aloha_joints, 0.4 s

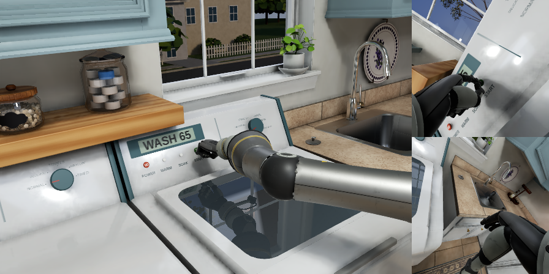R joints 133 12 -75 114 -99 107 -82, 498 74 1169, 0 0 -100, 100 0 0, 81, tips 13 -10 103, 18 89 104, 3 90 105, -11 90 102, -24 88 86. L joints -33 96 42 71 27 -41 67, 598 779 1026, 18 54 -82, -62 -59 -52, 0, tips 27 -65 80, 24 -92 102, 4 -34 53, -8 -32 49, -18 -31 45. Torso joints 184. Camera -462 530 1499, 92 20 -34, 20 -98 -5
[-0.570, 1.672, 0.739, 1.233, 0.466, -0.713, 1.172, 0.00, 0.027, -0.065, 0.080, 0.024, -0.092, 0.102, 0.004, -0.034, 0.053, -0.008, -0.032, 0.049, -0.018, -0.031, 0.045, 2.315, 0.207, -1.306, 1.984, -1.736, 1.864, -1.425, 1.00, 0.013, -0.010, 0.103, 0.018, 0.089, 0.104, 0.003, 0.090, 0.105, -0.011, 0.090, 0.102, -0.024, 0.088, 0.086, 0.184]

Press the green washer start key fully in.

[-0.596, 1.701, 0.725, 1.194, 0.478, -0.683, 1.198, 0.00, 0.027, -0.065, 0.079, 0.025, -0.093, 0.101, 0.004, -0.034, 0.053, -0.008, -0.032, 0.049, -0.018, -0.031, 0.045, 2.314, 0.204, -1.308, 1.978, -1.738, 1.863, -1.428, 1.00, 0.013, -0.010, 0.103, 0.018, 0.089, 0.104, 0.003, 0.090, 0.105, -0.011, 0.090, 0.102, -0.024, 0.088, 0.086, 0.184]
